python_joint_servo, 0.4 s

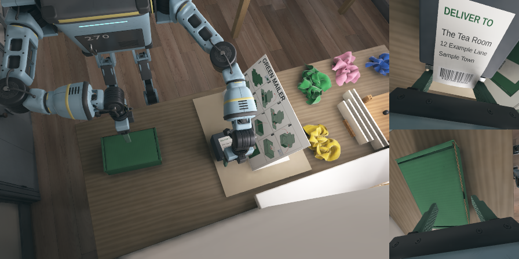R joints 108 15 -95 100 72 -84 -4, 478 -5 123, 21 0 -98, -98 -3 -21, 74. L joints 109 33 -111 38 105 -63 10, 678 425 67, 17 1 -99, -11 99 -1, 75. Torso joints 436. Base. Camera 875 134 1095, -34 14 -93, 21 98 7
right.servo_j([1.889, 0.256, -1.661, 1.744, 1.257, -1.463, -0.078])
right.gripper.move(0.074)
left.servo_j([1.898, 0.575, -1.941, 0.663, 1.838, -1.101, 0.178])
left.gripper.move(0.075)
torso.move(0.436)
base.move(0.000, 0.000, 0.000)

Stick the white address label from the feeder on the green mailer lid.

left.servo_j([1.921, 0.588, -1.939, 0.689, 1.828, -1.118, 0.192])
left.gripper.move(0.073)
